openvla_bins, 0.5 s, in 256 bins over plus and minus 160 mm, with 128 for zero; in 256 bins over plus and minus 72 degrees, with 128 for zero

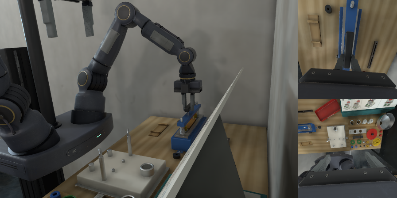R -183 -161 525, 7 96 26, -44 26 -86, 110. L 172 39 951, 8 96 26, 89 5 -45, 22. Base. Camera 445, -7 -96 -26

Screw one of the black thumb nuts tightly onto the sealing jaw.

128 128 128 128 128 128 255 128 128 128 128 128 128 87 128 128 128
